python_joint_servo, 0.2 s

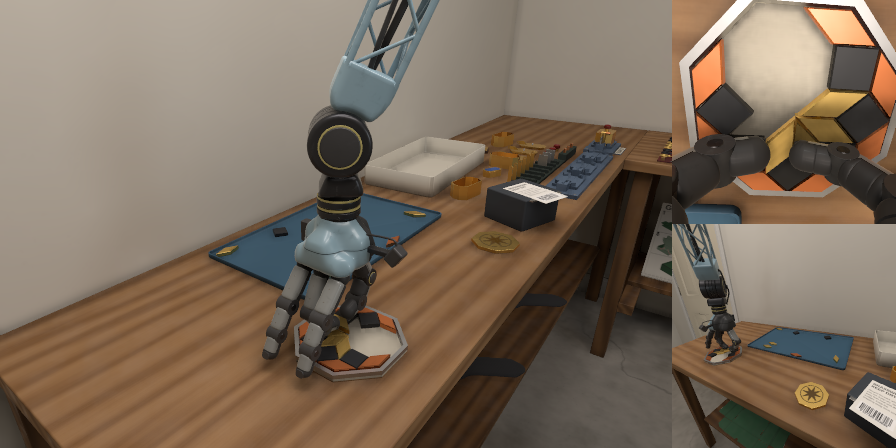R joints -9 51 5 105 -7 24 -51, 691 155 23, 1 2 -100, 35 94 2, 13, tips 0 -22 159, 30 113 166, 0 14 160, -30 113 166. Torso joints 578. Camera 515 715 445, 28 -87 -41, -96 -30 -2
arm.servo_j([-0.164, 0.888, 0.090, 1.825, -0.121, 0.419, -0.886])
arm.gripper.move(0.013)
arm.move_thumb(0.000, -0.022, 0.159)
arm.move_index(0.030, 0.113, 0.166)
arm.move_middle(0.000, 0.014, 0.160)
arm.move_ring(-0.030, 0.113, 0.166)
torso.move(0.578)

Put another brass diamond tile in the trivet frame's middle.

arm.servo_j([-0.164, 0.894, 0.087, 1.821, -0.117, 0.416, -0.879])
arm.gripper.move(0.000)
arm.move_thumb(0.000, -0.020, 0.157)
arm.move_middle(0.000, 0.010, 0.158)
